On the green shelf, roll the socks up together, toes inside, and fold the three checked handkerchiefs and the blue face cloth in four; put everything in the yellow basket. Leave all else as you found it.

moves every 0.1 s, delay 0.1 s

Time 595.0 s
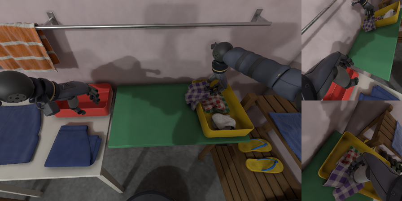C550 R575625376459591501591541497000t516544622i521558625m504558624r488553622l473555609e606562304 L445599327505600507441508420043t515482624i521424625m504424625r487424622l472421609e366544254 E500550

R485484498500500494500
R484483497500500493500
R484484497500500493500
R481484497500500494500
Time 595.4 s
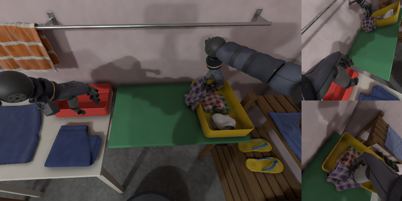C550 R570619375467595501595533497000t516544622i521558625m504558624r488553622l473555609e603559306 L445599327505600507441508420043t515482624i521424625m504424625r487424622l472421609e367544254 E500550

R479487495500499494500
R475489493500499494500
R473491491500499495500e485494508
R471493489499498495500e483491509
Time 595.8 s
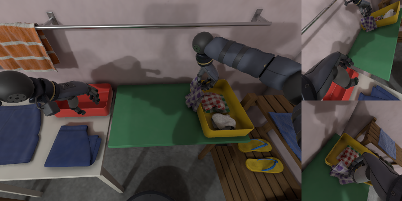C550 R560613373477597501597523498000t516544622i521558625m504558624r488553622l473555609e597556310 L445599327505600507441508420043t515482624i521424625m504424625r487424622l472421609e367544254 E500550

R469494489499498495500e480485510
R468494489500499496500e479481510
R468493489500499496500e477477508
R469494489500498495500e474478508
